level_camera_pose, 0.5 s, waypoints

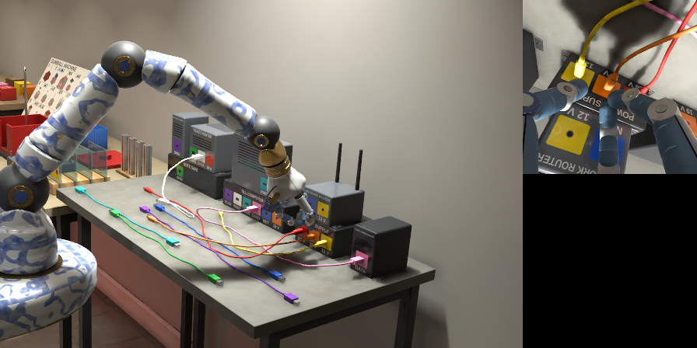R 129 569 1579, 41 87 26, -53 1 85, 15, tips 0 -32 147, 7 3 145, -6 2 145. Base. Camera 653, 2 28 96, 100 -6 0
R532642645541587526447501585015t500500500i500500500m500500500 B500500500

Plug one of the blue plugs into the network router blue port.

R527642632548587498503500600012t500499500i497500498m503501499
